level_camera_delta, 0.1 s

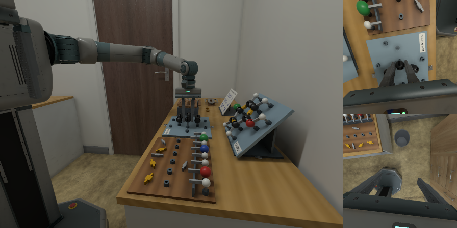R -300 49 261, 0 100 0, -42 0 -91, 128. L 82 282 828, -1 100 -1, -99 -1 17, 31. Base. Camera 337, -1 29 96, 100 2 0

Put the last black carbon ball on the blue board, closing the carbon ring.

R500500500500500500500 L501506500500500499496 B500500500
